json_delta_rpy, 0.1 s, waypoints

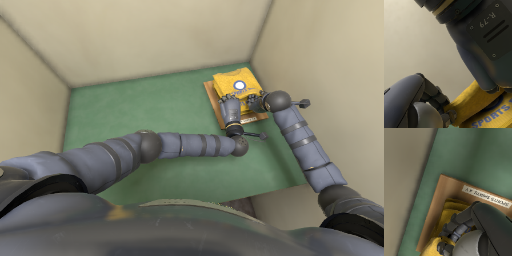R 615 -224 900, 95 5 -29, -29 -2 -96, 2, tips 19 41 123, 23 58 125, 4 57 125, -13 52 122, -28 54 110. L 557 -94 893, 74 14 -66, -65 -13 -75, 0, tips 18 -47 121, 16 -63 126, 4 -53 123, -12 -52 122, -28 -53 110. Base. Head 7 63. Camera 113 8 1500, 45 6 -89, 13 -99 0

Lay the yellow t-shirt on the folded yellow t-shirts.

{"right": {"position": {"x": -7.9, "y": -1.0, "z": -4.0}, "rotation": {"roll": 0.0, "pitch": 0.0, "yaw": 0.2}, "grip": 0.00, "thumb": {"thumb_x": 1.3, "thumb_y": 31.3, "thumb_z": -17.3}, "index": {"index_x": -3.3, "index_y": -20.3, "index_z": -9.0}, "middle": {"middle_x": 0.4, "middle_y": -9.7, "middle_z": -4.6}, "ring": {"ring_x": 0.2, "ring_y": -1.1, "ring_z": -0.4}, "little": {"little_x": 0.1, "little_y": 0.8, "little_z": 0.0}}, "left": {"position": {"x": -7.9, "y": -1.0, "z": -4.0}, "rotation": {"roll": -0.1, "pitch": 0.1, "yaw": -0.3}, "thumb": {"thumb_x": 1.6, "thumb_y": -25.2, "thumb_z": -14.5}, "index": {"index_x": 4.0, "index_y": 25.5, "index_z": -9.9}, "middle": {"middle_x": 1.0, "middle_y": 4.4, "middle_z": -2.9}, "ring": {"ring_x": 0.0, "ring_y": 0.1, "ring_z": 0.0}, "little": {"little_x": 0.1, "little_y": 0.0, "little_z": 0.0}}, "base": {"forward": 0.0, "left": 0.0, "turn_left": -0.1}, "head": {"pan": -0.5, "tilt": -0.1}}
